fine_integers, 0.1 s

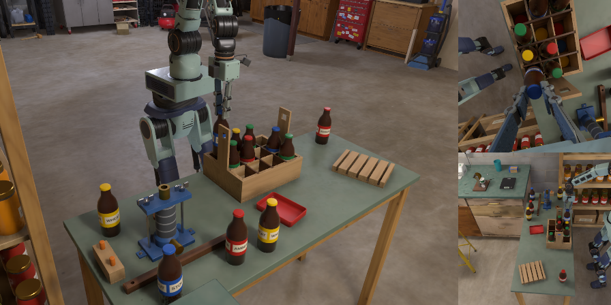R 412 -151 265, 1 0 -100, 99 -12 1, 28. Base. Camera 1259 -1004 779, -60 63 -49, 71 70 5
41178,-15110,26508,23521,20749,40,2773,0,0,0

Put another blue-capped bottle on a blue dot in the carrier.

41200,-15132,25031,23521,20743,29,0,13,10,0
